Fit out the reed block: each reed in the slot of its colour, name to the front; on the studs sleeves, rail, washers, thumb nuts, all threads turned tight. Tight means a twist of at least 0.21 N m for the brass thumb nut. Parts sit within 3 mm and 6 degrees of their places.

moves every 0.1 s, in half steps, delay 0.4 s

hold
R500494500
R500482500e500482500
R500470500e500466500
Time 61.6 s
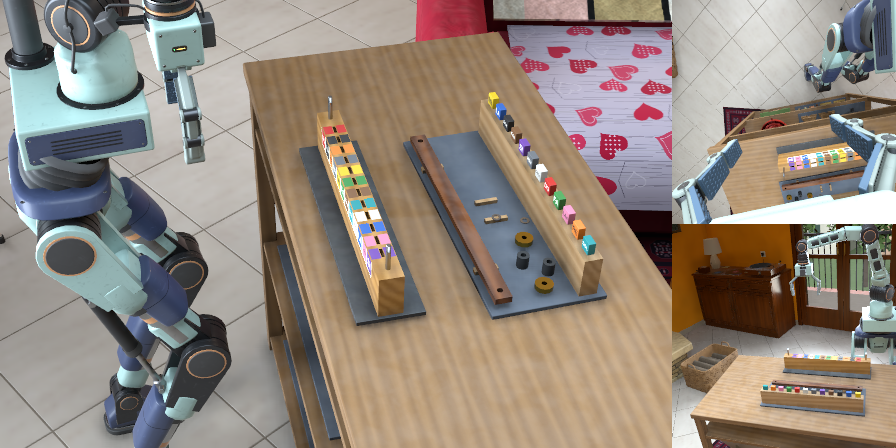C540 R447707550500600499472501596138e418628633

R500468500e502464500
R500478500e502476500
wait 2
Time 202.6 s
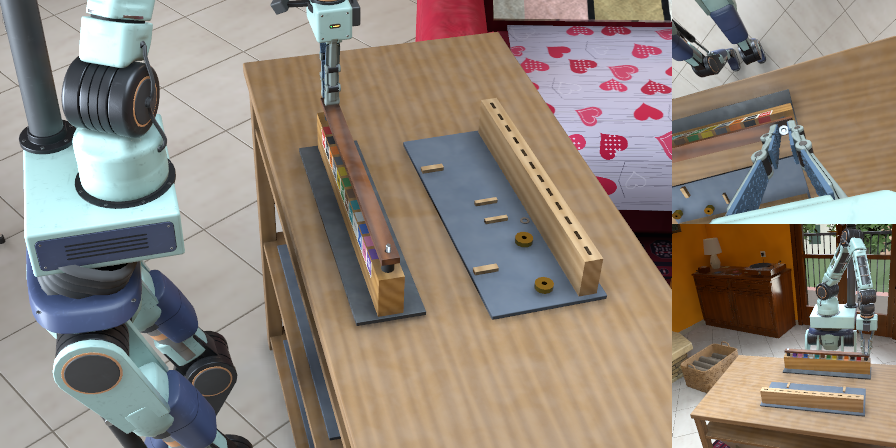C540 R495756653501600501478500598015e437630617

hold
R500500500500500500540
R500500500500500500540
R500500500500500500540
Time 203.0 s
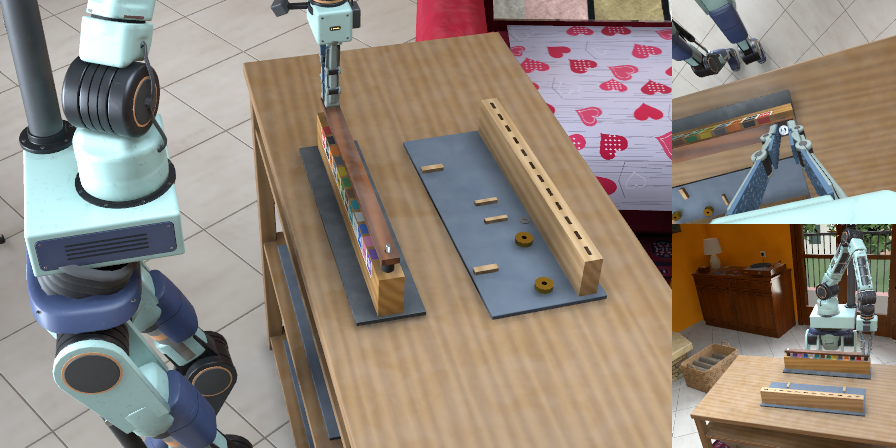C540 R495757653501600501478500598015e438631617

R500500500500500500540
R500502500500500500537
hold
R500500500
hold
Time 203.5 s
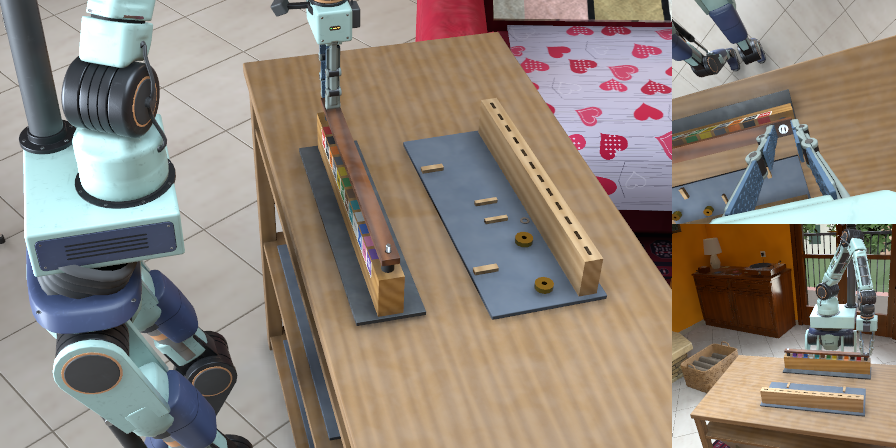C540 R495757653501600501478500598040e438631617

R500492500
R500480500
R513472493500492500500
R536470478500480500500
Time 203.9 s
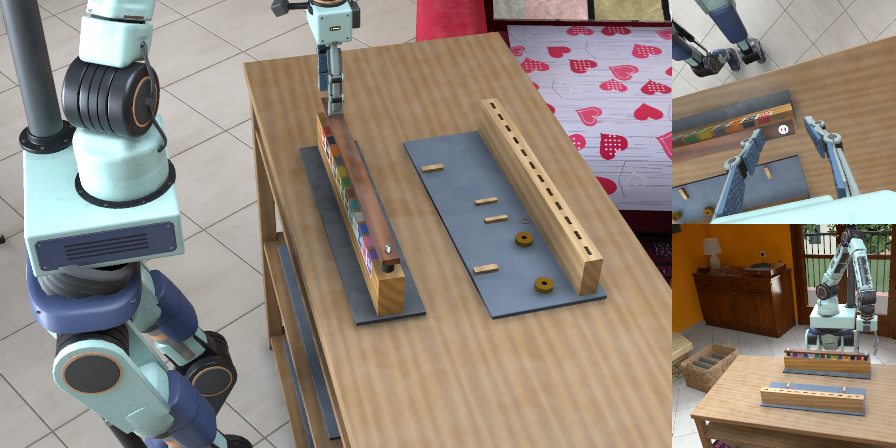C540 R495757653501600501478500598070e438631617

R554478470500470500500
R563488465500466500500
R563496465500464500500
R561500466500464500500e535512499
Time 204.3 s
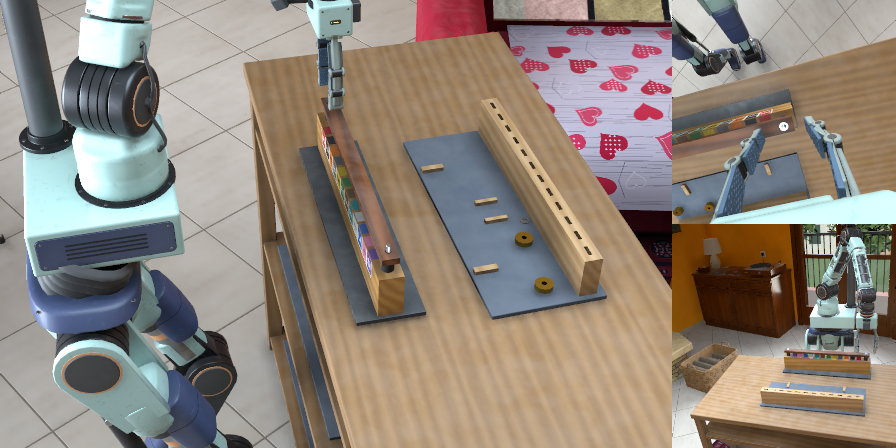C540 R497752652501600501474500597070e438629614

R563500463500464500500
R563500463500464498500
R563500463500464498500
R563498465500464498500
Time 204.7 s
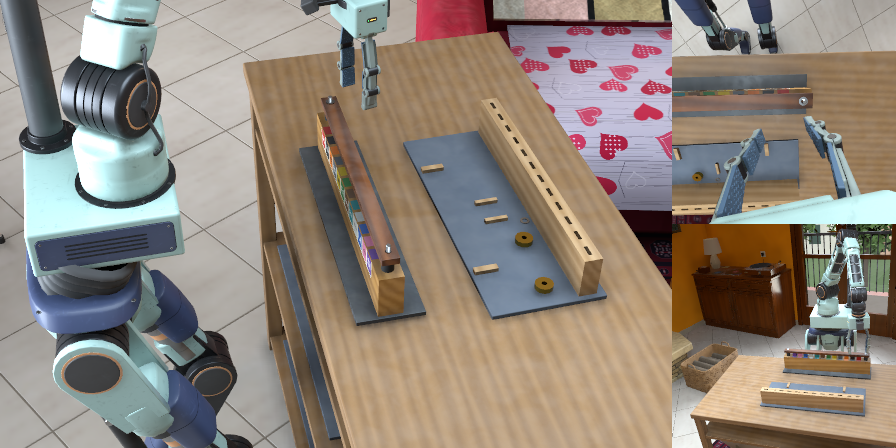C540 R509750645501600501453500588070e444630612

R561500466500464500500
R563500465500464500500
R563500463500464498500
R563500463500464498500
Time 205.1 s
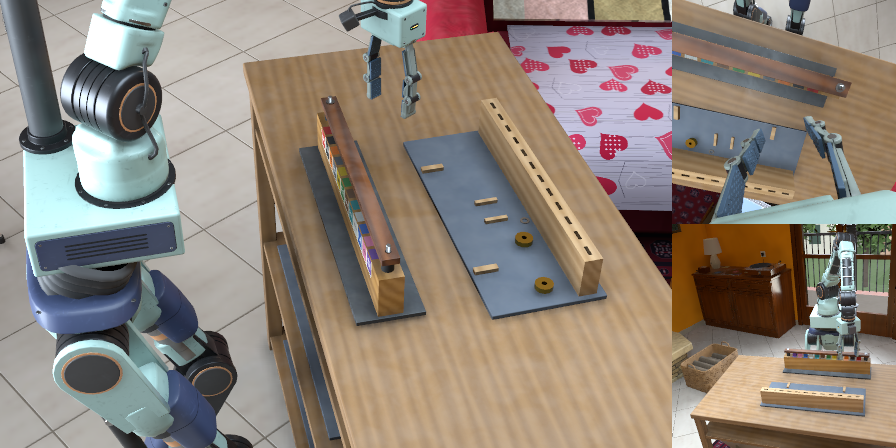C540 R525750636501600500428500569070e455634611

R561500466500464500500
R565500465500464500500
R563500463500464498500
R561500466501464498500
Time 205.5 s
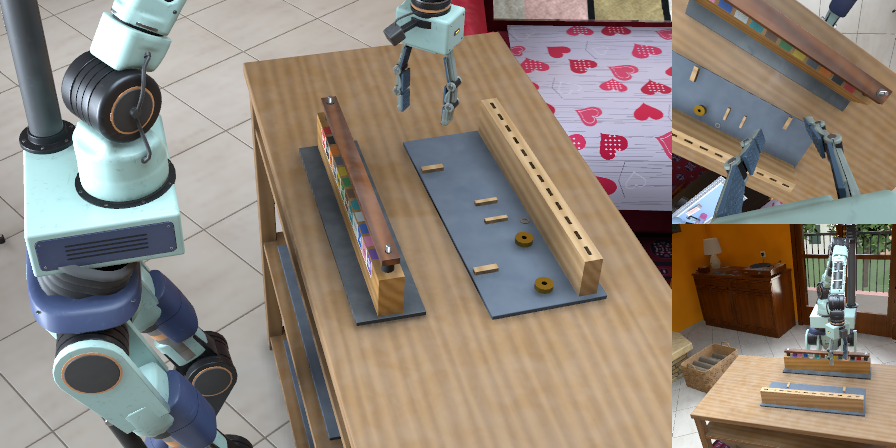C540 R537750629501600500413501550070e463637608

R561500466501466498500
R563502463500466500500
R563500463500464500500
R561500466500464498500
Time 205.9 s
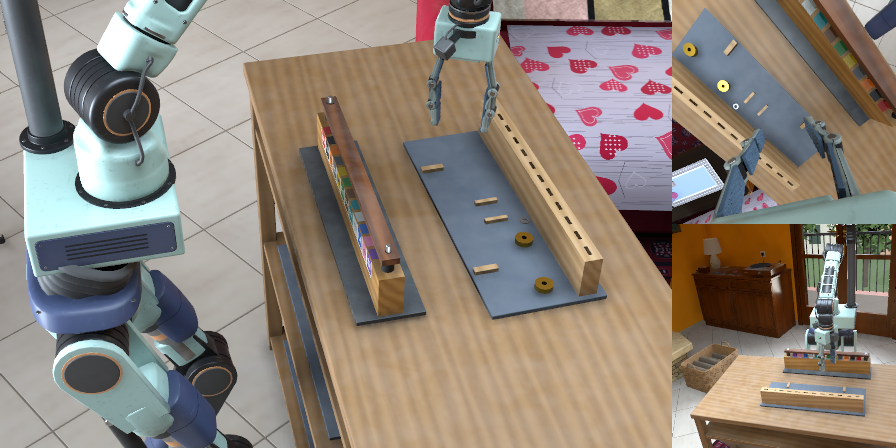C540 R551749622501600499403501524070e473643604

R563502465500464498500e541544481
R563508463500464498500e545550480
R565520463502464500500e547562476
R563536465502466500500e549574475
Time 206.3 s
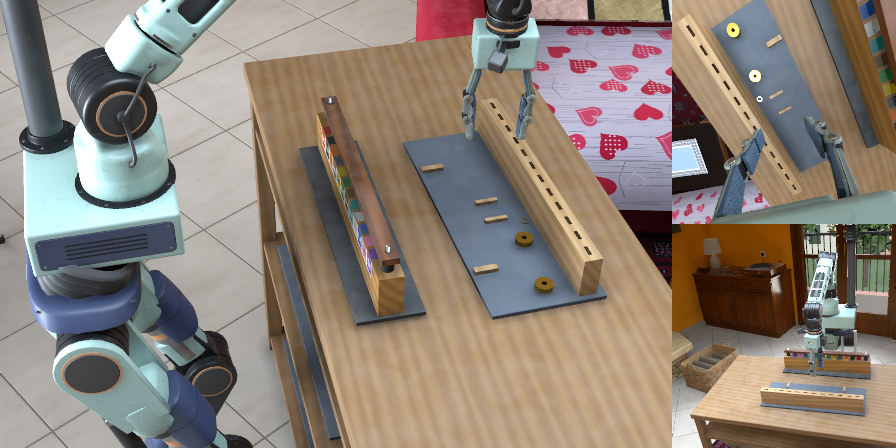C540 R565749614500600500400500497070e483650599

R553558472500470498500e544574478
R536578480500478498500
R520580489500490498500
R509564496
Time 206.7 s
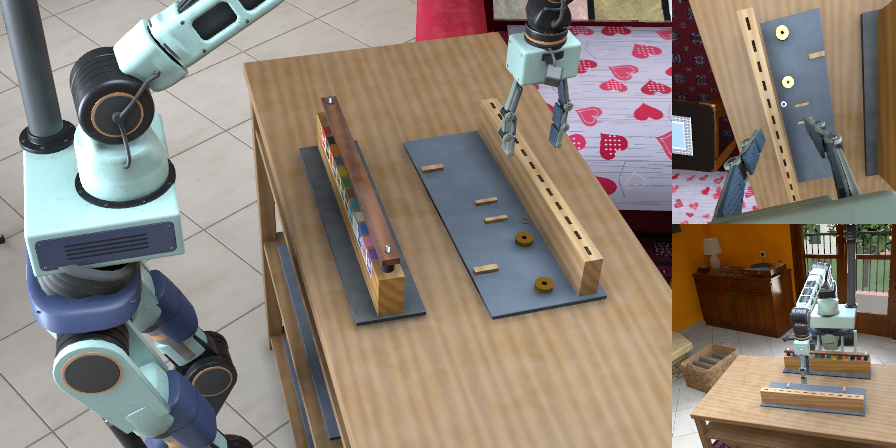C540 R581752605500600500406500466070e497667593

R502552501
R499552502
R500546500
R500538500
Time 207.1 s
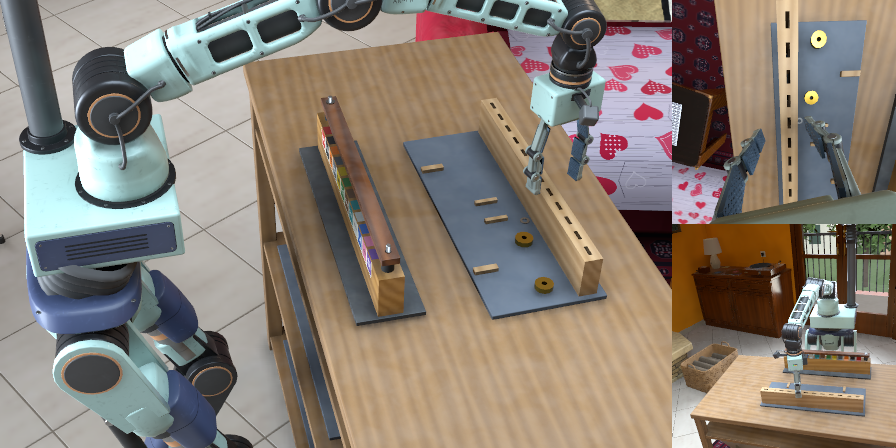C540 R587767601500600499411500454070e502678591

R500526500
R500514500
hold
hold
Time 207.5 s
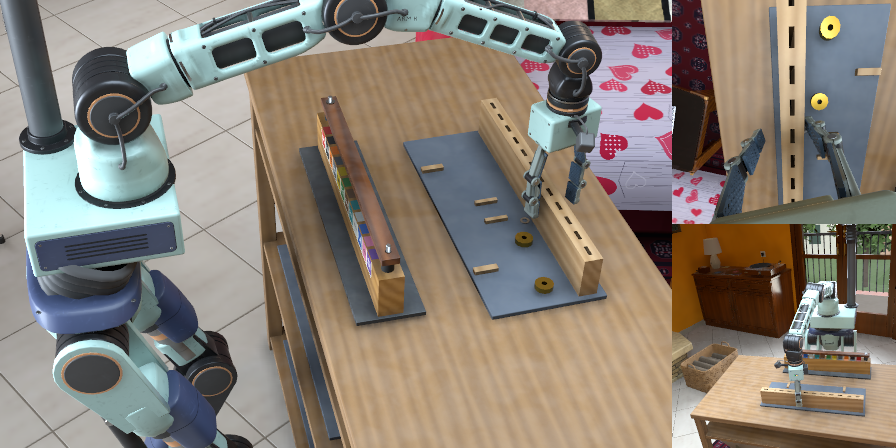C540 R588779601501600499411500454070e504684591

R502506501
R503514503
R502516501
R502514501500498500500
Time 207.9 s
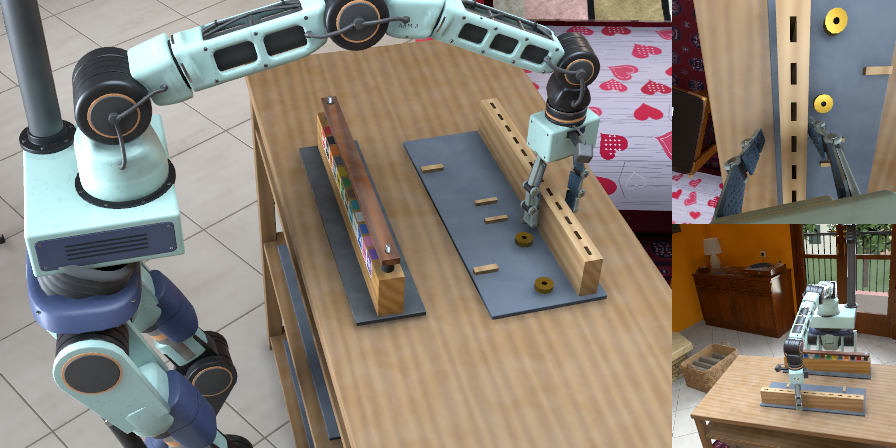C540 R588781601501600499411501454070e504685591

R501510506500496500500
R499504511500494500500
R495500514502492500500
R495500512502492500500
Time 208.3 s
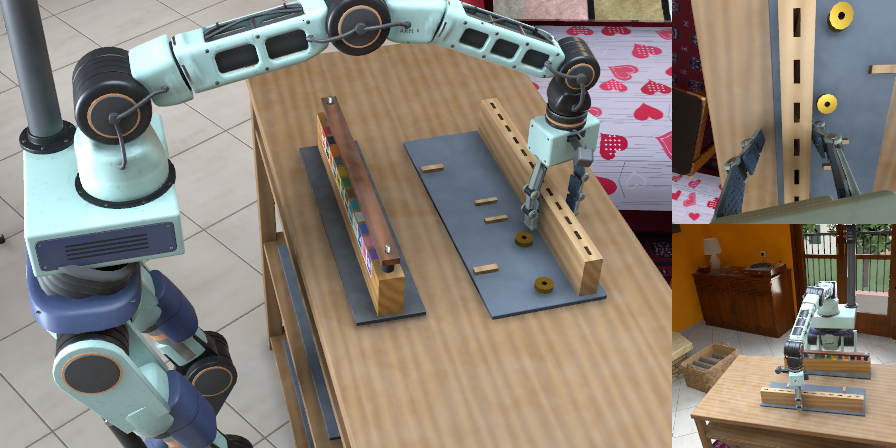C540 R588784602501600499412501453070e505688591

R496500509500492500500
R496500509500492500500
R496500509500494500500
R496500509500494500500
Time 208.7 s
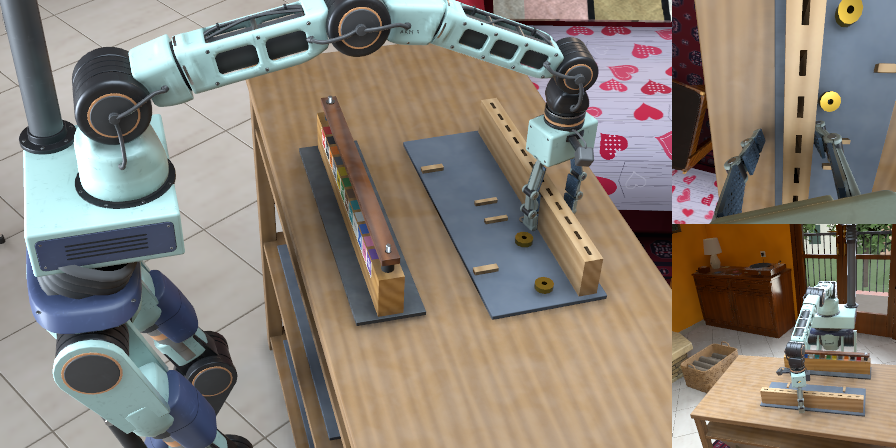C540 R588785604501600500414501449070e504687592

R493500512500498500500
R489500513500504500500
R490500511500508500500
R495500505500508500500
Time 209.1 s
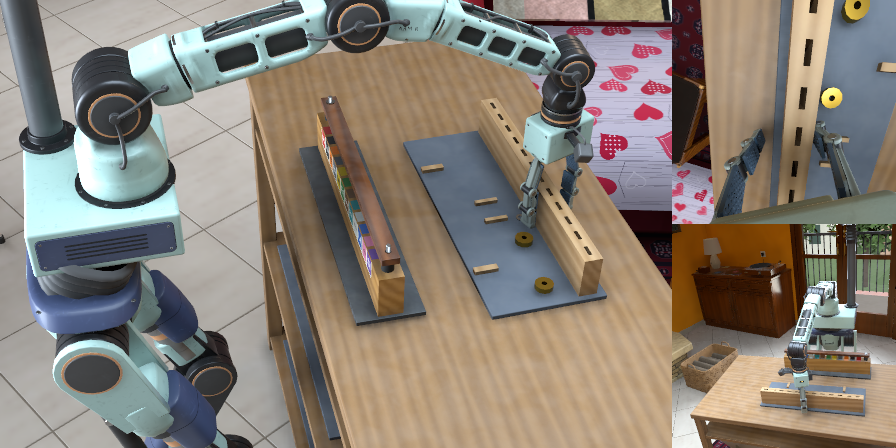C540 R587785606501600500417501444070e504686593

R499500502500508500500
R497500503500508500500
R495500505500506500500
R494500510500504500500
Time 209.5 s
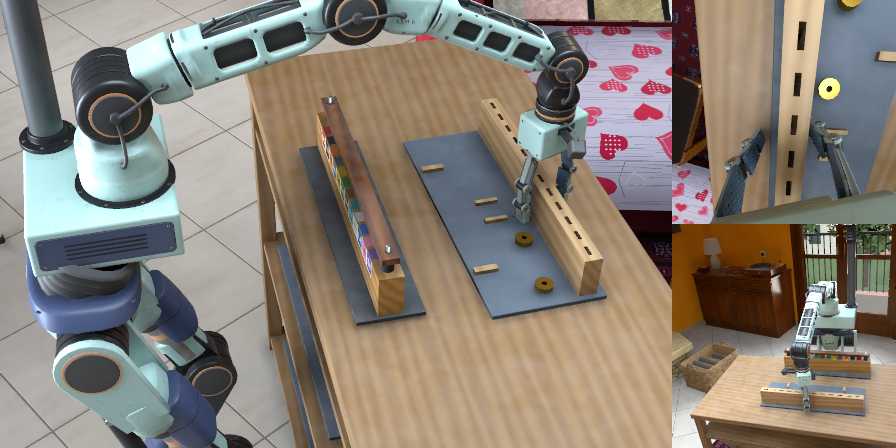C540 R585785608501600499415501448070e503684595

R491500515
R488500518
R488500519
R491500521
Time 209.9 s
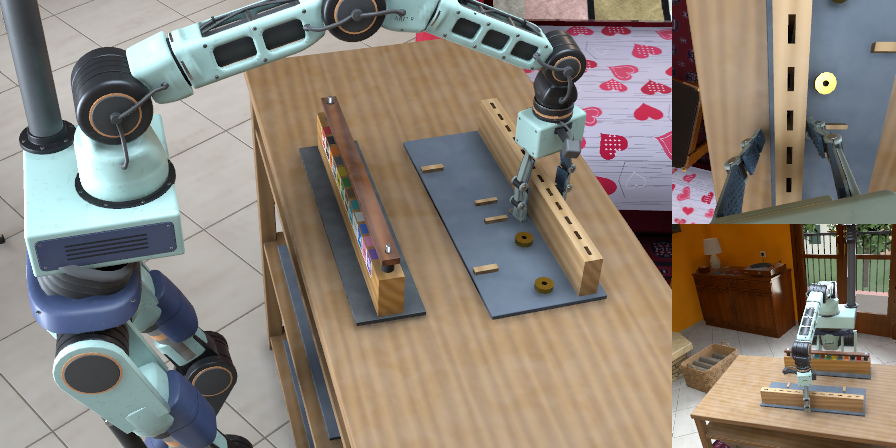C540 R584785609501600500412501452070e503683596

R495498512
R500494500
R501478496
R501458498
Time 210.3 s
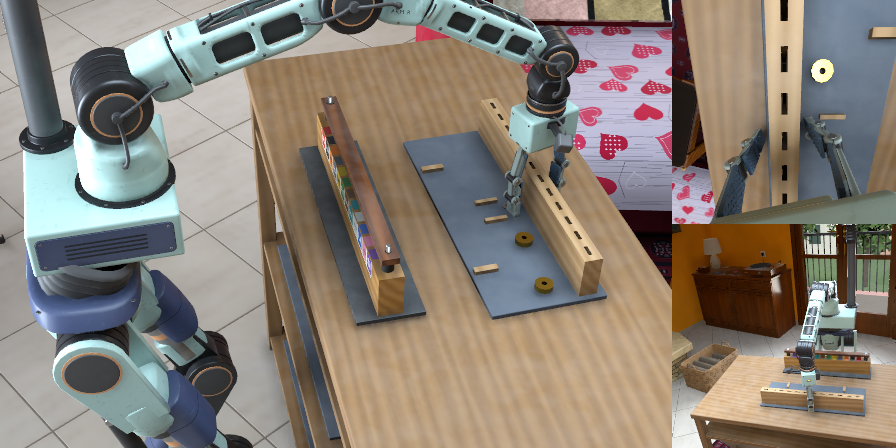C540 R582785614501600499412501452070e501681598

R500440500
R500430500
R500430500e486470503
R500440500
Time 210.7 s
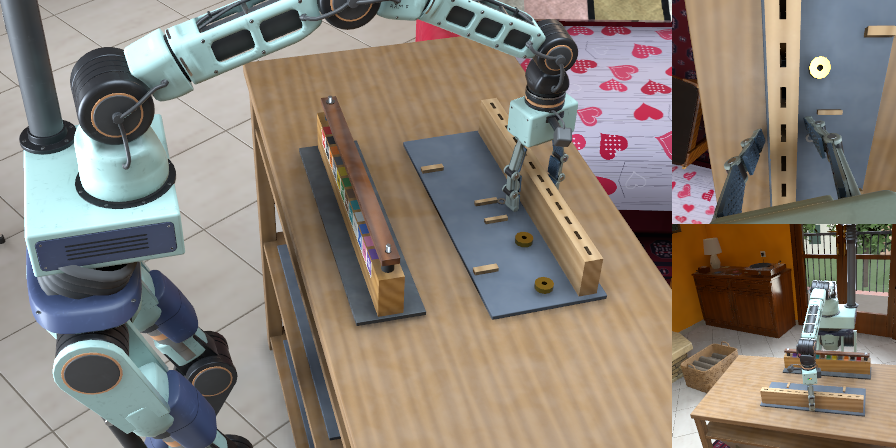C540 R582780614501600500412501452070e500678598

R499466502
R500488500
R500500500
hold
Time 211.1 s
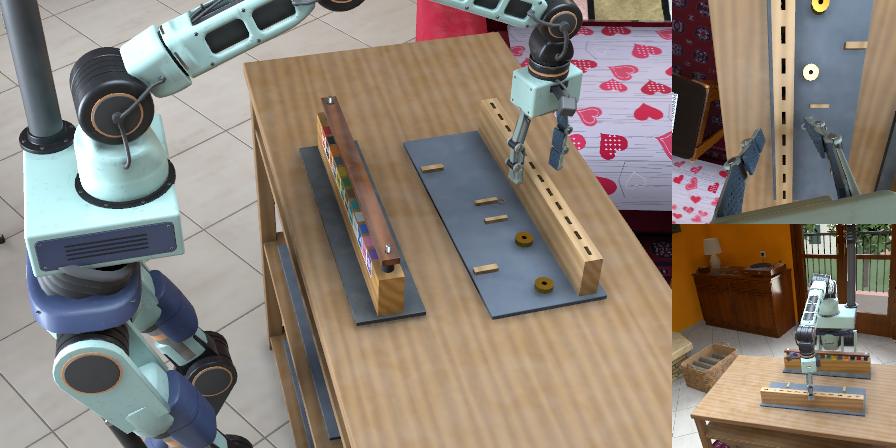C540 R582765614502600500412501452070e498671598

hold
hold
R500470500500500500460
R500440500500500500460
R500430500500500500460
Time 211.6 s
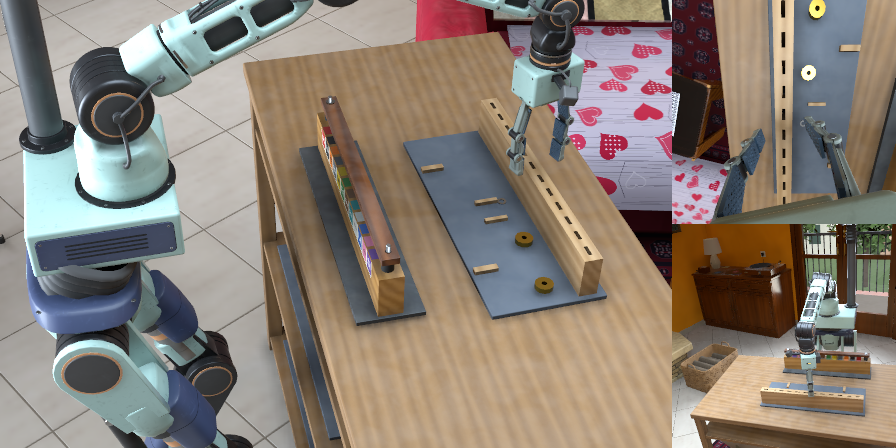C540 R581764614501600500412501452070e498671598

R500446500500500500469
R500470500
R500490500
hold
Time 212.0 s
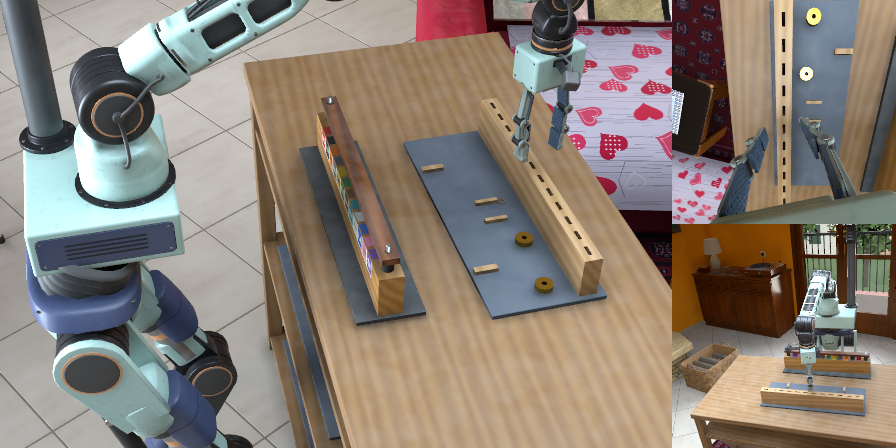C540 R581753614501600500412501452045e496668597

hold
hold
hold
R500500498
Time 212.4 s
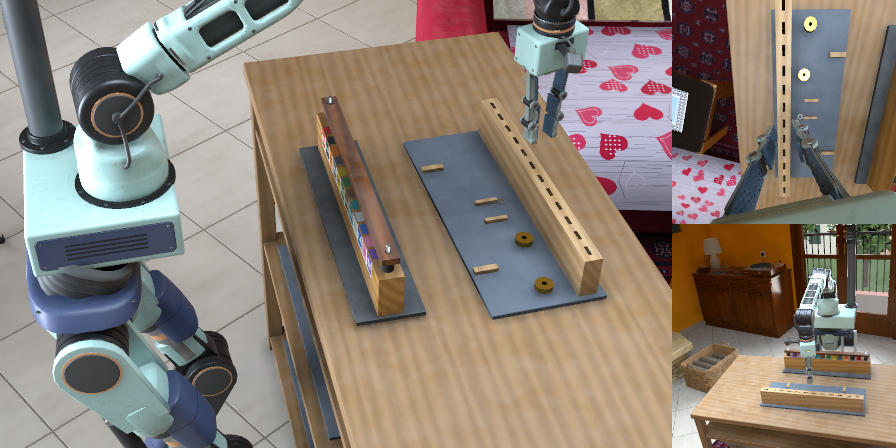C540 R581750614501600500412501452027e495666597

R498502492498502500500
R496506483494502501500
R495512470490502501500
R491516457486504502500e497492488
R489516447484506500500e498488484
R486518437479504499500e496486484
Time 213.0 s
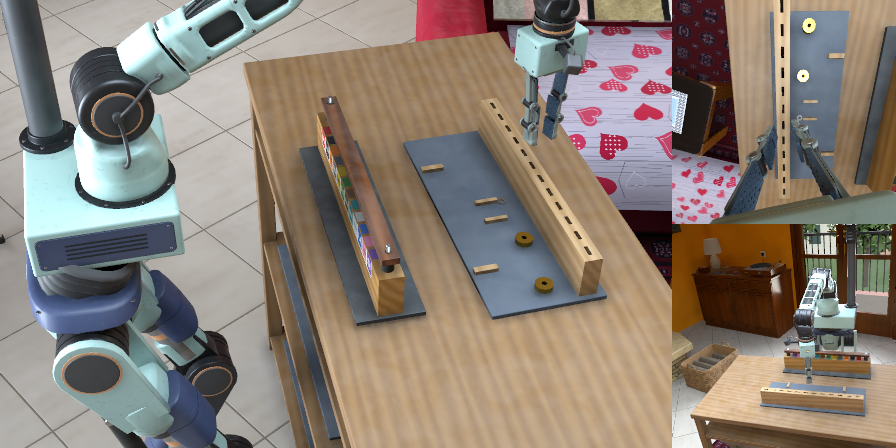C540 R581750612501600498412500453027e495666597

R483520432475502500500e496486484
R483518426473502499500e496484484
R482516422470500497500e494482483
R483512426470496495500e491480482
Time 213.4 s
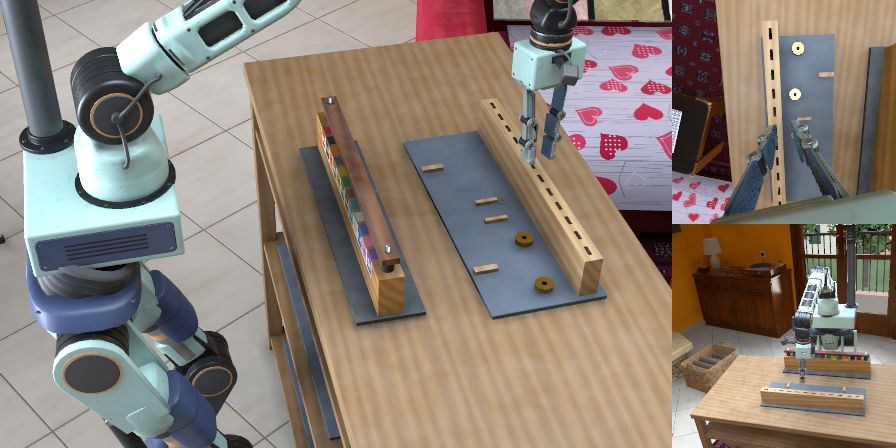C540 R579754600501599485410494456027e495664594

R486508429469490493500e490478478
R490504437471486491500e488478478
R497498447472482488500e486476479
R503494462474476486500e486476479
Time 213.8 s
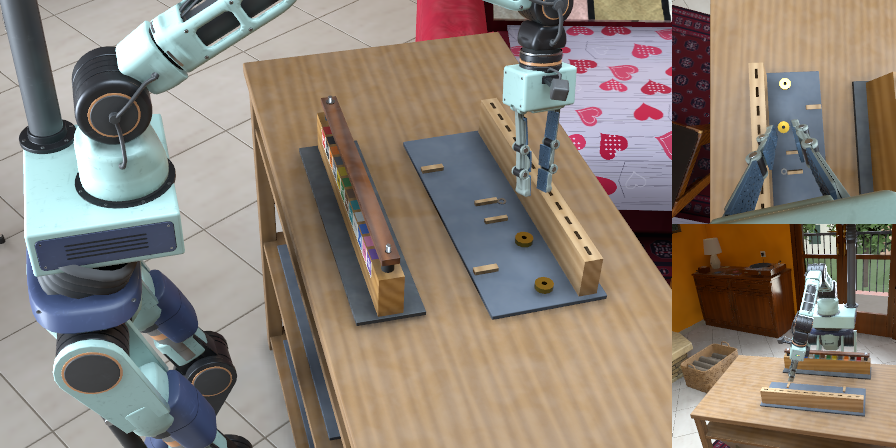C540 R575757584503593464410487458027e494660590

R509492477475472484500e486476477
R513490493479468483500e486476477
R515488511485462483500e484474477
R514486530489460482500e482476480
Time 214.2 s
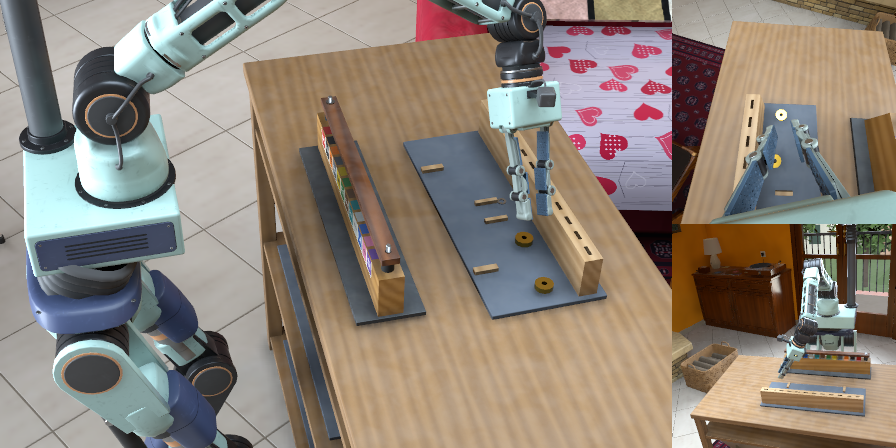C540 R574757572517583447416485448027e491655585

R512486547491458482500e482478480
R509486560496458484500e483480482
R503488569498456486500e481480482
R495488576501456487500e481480484
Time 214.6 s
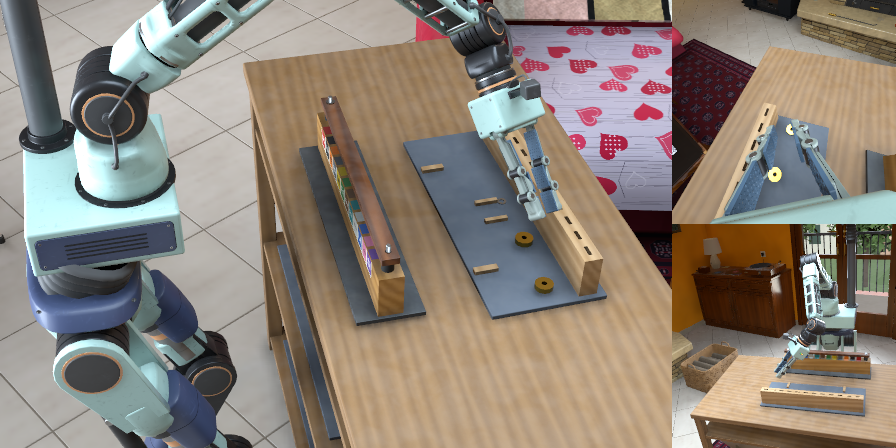C540 R577755574543572446431488429027e487649580

R486490582503458489500e481480484
R481492581504460491500e484482486
R475496579505462495500e486486487
R473494571505468495500e487486489
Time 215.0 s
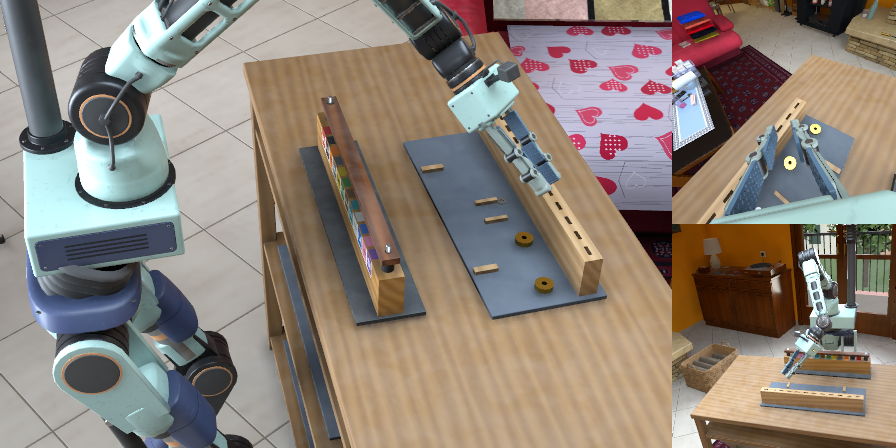C540 R577753589566565463456493410027e483645576

R472494561505472497500e487488491
R474498550504476499500e490490492
R479498538504482499500
R485498529502488500500
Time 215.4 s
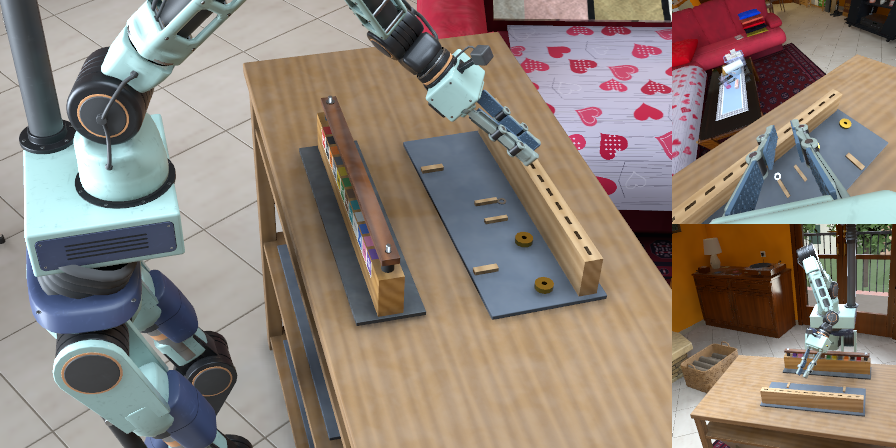C540 R572751606577562485482497402027e480641574

R491500515502492500500
hold
R500502500
hold
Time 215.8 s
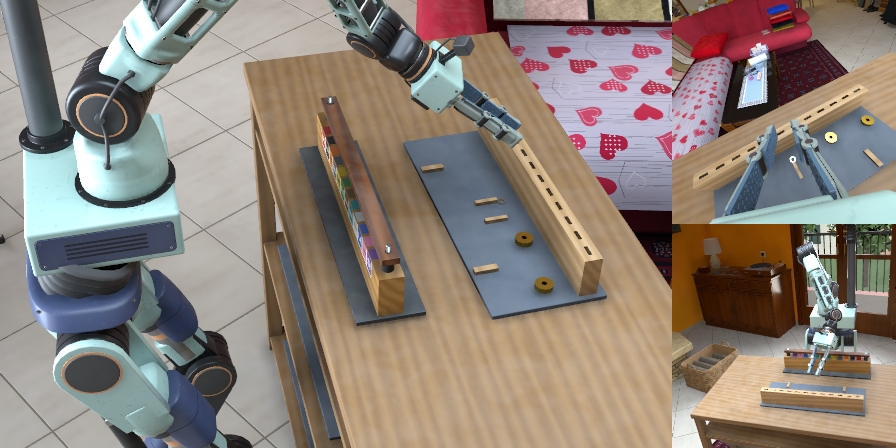C540 R567750615579562497496500400027e478640573

R500500500
R500504498
R500522498
R500544500
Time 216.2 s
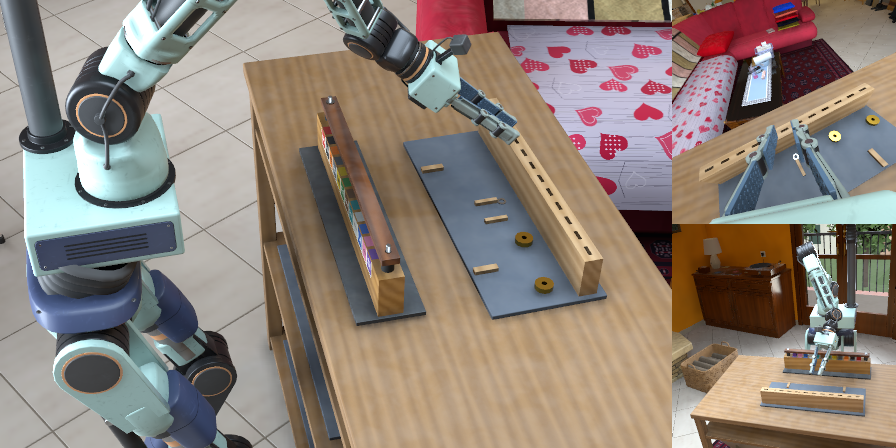C540 R566751616579562499498500400027e478640572

R502562500
R502572500500500498500
R502576500
R502572500e546562501
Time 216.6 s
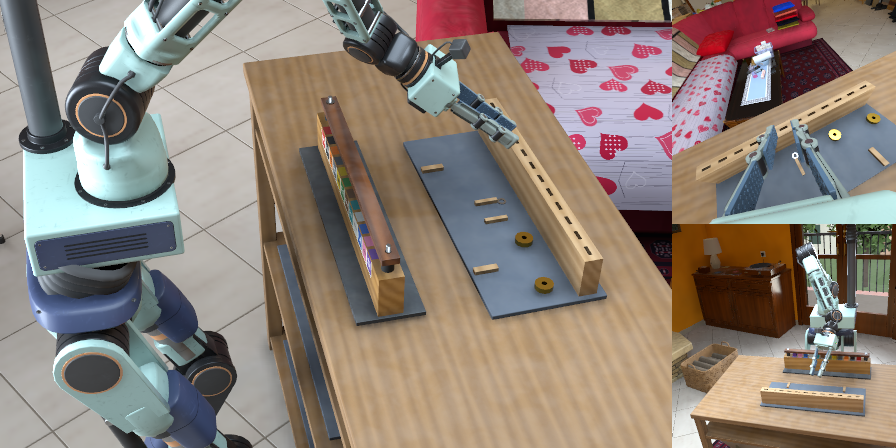C540 R566756616579562499498500400027e482643572

R500558500e535552499
R500544498e525540500
R500524500e513520501
Re504506501
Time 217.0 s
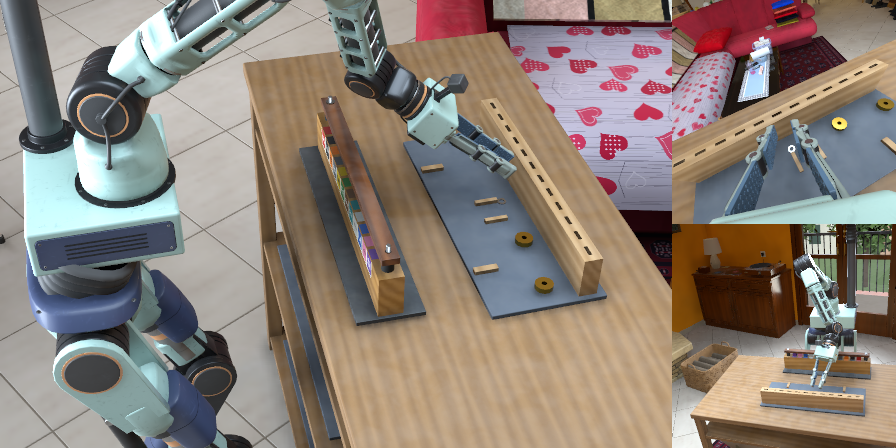C540 R567772616579561498498500400027e492655573

hold
hold
R500522500500496500500
R498540500500492500500
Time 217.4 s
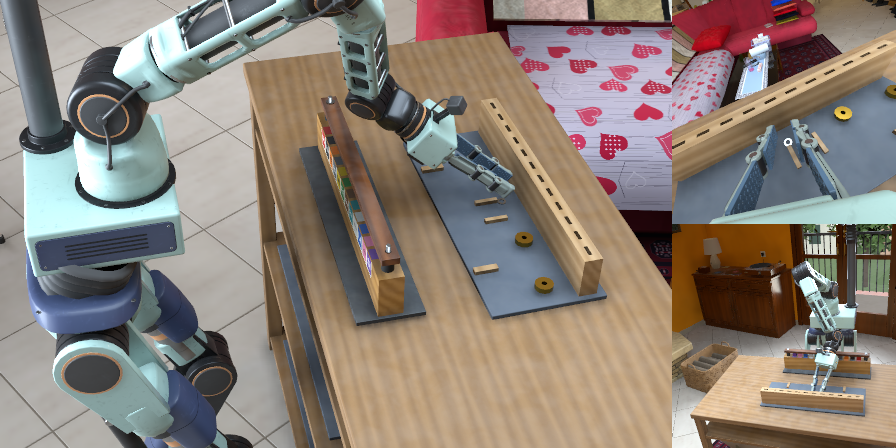C540 R567778616579561498498500400027e496661573

R500538500500494500500
R500524500
R498510500
R498508500
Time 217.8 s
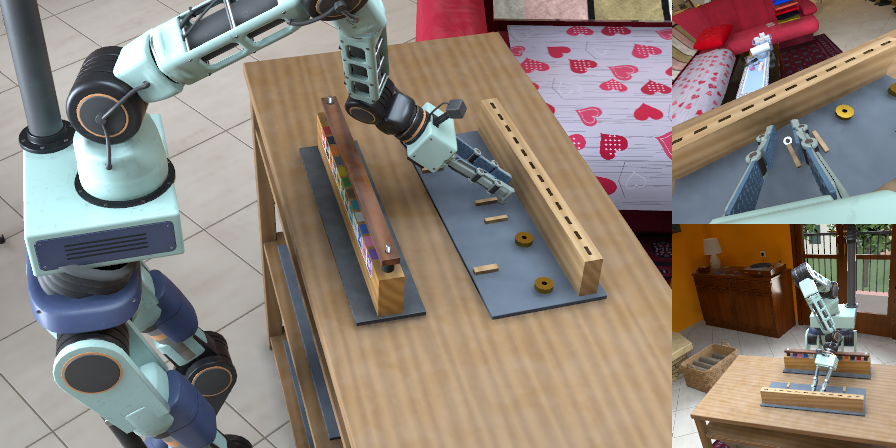C540 R567782616579561501501500400027e498664573

hold
hold
R498508500499500502490
R498508500499500502490
